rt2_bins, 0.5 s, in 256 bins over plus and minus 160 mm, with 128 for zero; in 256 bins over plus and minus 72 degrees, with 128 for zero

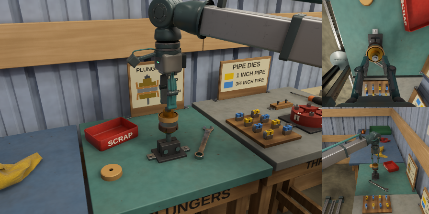R 504 -627 162, 0 0 -100, 1 -100 0, 34. Camera 743 -51 401, -33 -87 -38, -93 36 -2

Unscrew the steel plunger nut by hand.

0 128 128 123 127 129 128 255
